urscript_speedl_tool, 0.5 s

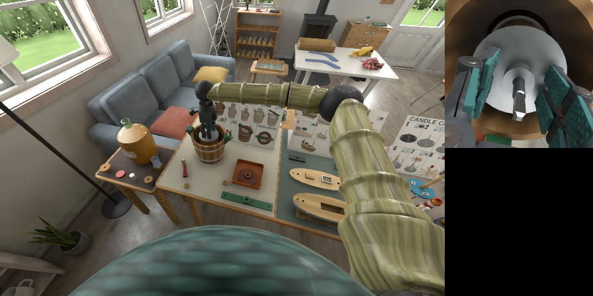R -72 596 634, 0 100 0, 27 0 96, 52. Base. Head 1 49. Camera 1538, 0 75 66, 100 0 0

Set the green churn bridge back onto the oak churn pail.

speedl(in_tool([-0.015, -0.015, -0.140, 0.00, 0.00, 0.00]), a=5)
rq_move(131)
set_base([0.000, 0.000, 0.000])
set_head([0.00, 0.00])
